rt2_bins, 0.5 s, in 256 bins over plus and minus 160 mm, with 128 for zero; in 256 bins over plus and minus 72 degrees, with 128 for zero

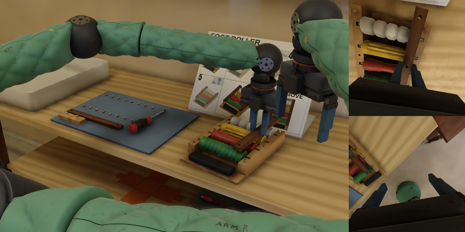R 603 -497 249, 1 0 -100, -48 -88 -1, 110. L 830 -327 85, 0 0 -100, -10 -100 0, 23. Base. Camera -126 -674 611, 75 50 -44, 56 -83 0

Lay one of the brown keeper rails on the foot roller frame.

0 128 128 128 128 128 128 0 117 111 122 128 127 129 254 128 128 128
